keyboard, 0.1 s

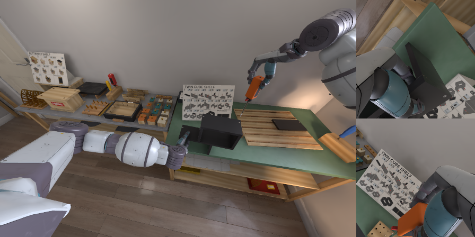R 369 280 523, -1 100 2, -18 -3 98, 34, tips 6 28 151, 30 78 154, 7 87 155. L 60 632 472, 43 0 90, 0 -100 0, 10, tips 20 -38 154, 30 -67 154, 6 -68 154. Base. Camera 756, 0 71 71, 100 0 0

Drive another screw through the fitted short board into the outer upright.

R> a6 r16 s10 x15 L> x10
